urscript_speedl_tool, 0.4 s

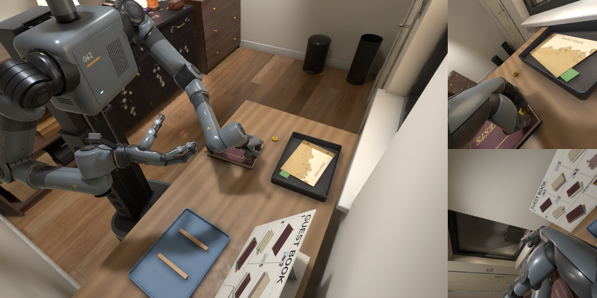R -149 449 480, 66 -21 72, 74 38 -56, 96, tips 17 -13 122, 29 106 123, 6 107 125, -18 107 121. L 73 767 655, -3 100 -4, -60 -5 -80, 15, tips 18 -33 123, 25 -64 124, 6 -64 124, -13 -40 61. Camera 812, -4 73 68, 100 5 0

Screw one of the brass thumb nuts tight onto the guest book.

speedl(in_tool([0.000, 0.000, 0.000, 0.00, 0.00, 0.00]), a=5) # right
rq_move(0) # right
set_thumb([0.000, 0.000, 0.000]) # right
set_index([0.000, 0.000, 0.000]) # right
set_middle([0.000, 0.000, 0.000]) # right
set_ring([0.000, 0.000, 0.000]) # right
speedl(in_tool([-0.004, 0.001, 0.000, 0.00, -0.05, 1.62]), a=5) # left
rq_move(255) # left
set_thumb([0.001, -0.019, -0.014]) # left
set_index([0.000, 0.009, -0.005]) # left
set_middle([0.000, 0.006, -0.003]) # left
set_ring([0.000, -0.001, -0.003]) # left
